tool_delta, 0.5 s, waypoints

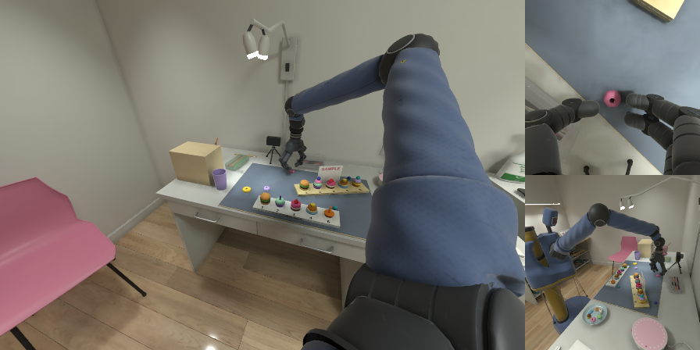R 174 493 899, -1 100 0, -89 -1 -45, 36, tips 0 -30 159, 15 28 160, -15 28 160. Base. Head -37 31. Camera 534, 0 52 85, 100 0 0

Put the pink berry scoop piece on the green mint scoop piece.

R500498530500500500501t500500500i500500500m500500500 B500500500 E501501
